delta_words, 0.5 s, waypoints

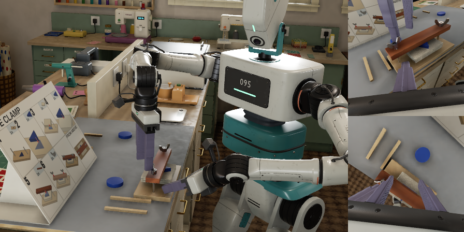R -68 613 1304, 0 100 -1, -35 1 94, 71. L 3 670 1242, -68 52 51, 60 1 80, 0. Base. Camera 732, 1 34 94, 100 -3 0

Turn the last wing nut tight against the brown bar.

R right 34 near 29 tipaway 1 ccw 1 close 1 L right 2 down 7 cw 1 tipright 1 B500500500
